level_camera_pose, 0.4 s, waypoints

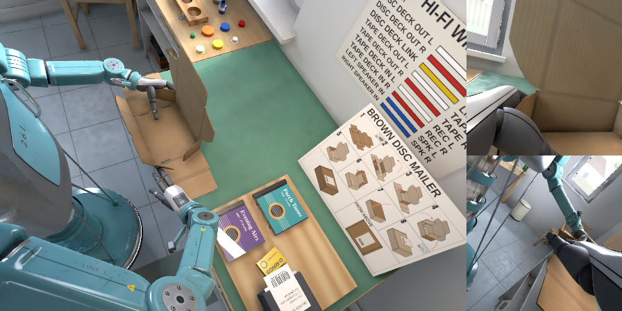R -56 873 259, -11 98 17, -53 -20 82, 29, tips 56 104 74, 27 143 97, 6 152 103. L -92 864 592, 55 49 -67, -83 22 -52, 96, tips 27 13 123, 22 -105 124, 4 -107 126. Base. Camera 1660, 13 89 44, 99 -14 0
R486718315489598517447480582029t500500500i500500500m500500500 L477716398555549433417522448096t500500500i500500500m500500500 B500500500

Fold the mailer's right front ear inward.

R484718329488598517442479579029i500499500m498501499 L476718398556551434417526450096t474501497i500499500
